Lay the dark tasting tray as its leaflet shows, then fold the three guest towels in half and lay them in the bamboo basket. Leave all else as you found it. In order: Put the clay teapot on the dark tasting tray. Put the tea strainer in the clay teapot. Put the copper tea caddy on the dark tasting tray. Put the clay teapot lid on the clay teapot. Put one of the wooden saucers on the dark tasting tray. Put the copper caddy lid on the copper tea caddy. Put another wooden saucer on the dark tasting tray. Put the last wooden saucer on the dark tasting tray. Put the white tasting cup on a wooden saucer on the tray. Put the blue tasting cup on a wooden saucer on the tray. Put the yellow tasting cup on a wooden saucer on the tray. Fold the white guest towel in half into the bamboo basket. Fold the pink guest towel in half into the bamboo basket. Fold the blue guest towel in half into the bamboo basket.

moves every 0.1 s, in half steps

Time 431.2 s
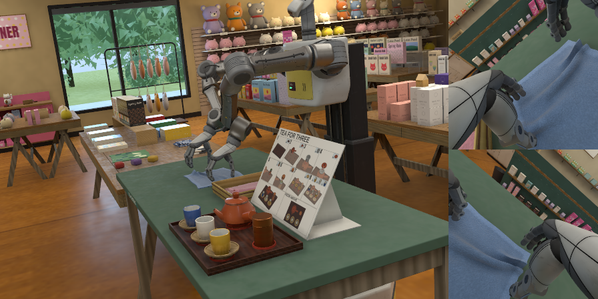C512 R453629797494600498410494457079t511504634i525598635m506598635r489599631e475528881 L479636759499600500596501527077t511496634i525402635m507402635r489401631e510519710

R449494478498500505500
R451496477498500505500e489502474
R451496477498500505500e489502474
R451498477498500505500e491504478
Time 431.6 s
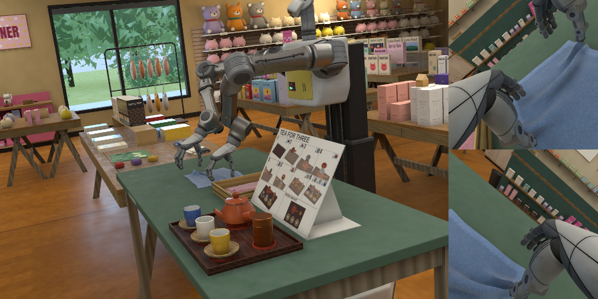C512 R442628792491600496410490457079t511504634i525598635m506598635r489599631e473528877 L479635759499600500596501527077t511496634i525402635m507402635r489401631e510519710

R454504478498500505500e492514477
R464520483e494526476
R474536489e496536476
R486536493e498536479
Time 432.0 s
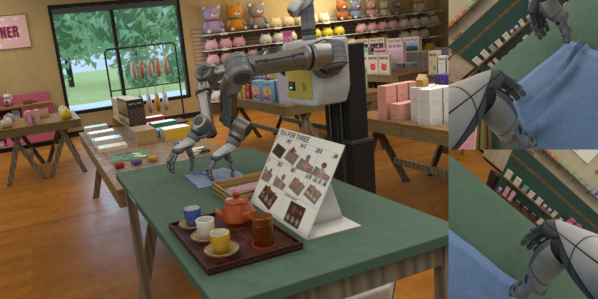C512 R433633789489599496410489457079t511504634i525598635m506598635r489599631e472533872 L479635759499600500596501527077t511496634i525402635m507402635r489401631e510519710

R494524496e500524489
R501510497e499514494
Re500504500
hold
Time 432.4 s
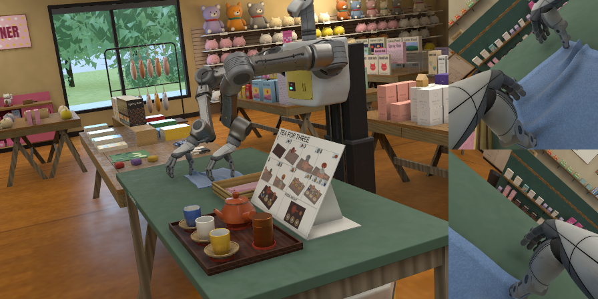C512 R432636788489599495411488457079t511504634i525598635m506598635r489599631e472535871 L479635759499600500596501527077t511496634i525402635m507402635r489401631e510519710

hold
R502498499
R502500499
hold
R502500499498500501500
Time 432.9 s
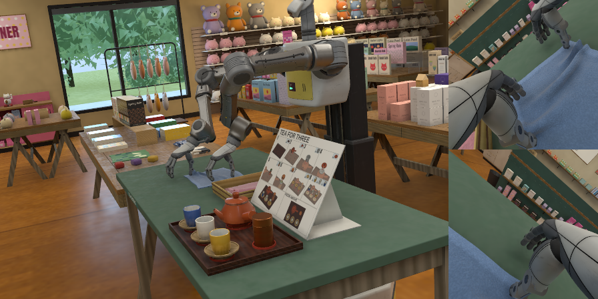C512 R432637788489599495410488457079t511504634i525598635m506598635r489599631e472536871 L479635759499600500596501527077t511496634i525402635m507402635r489401631e510519710

R502500499
R502500499
R504500498
R504500498
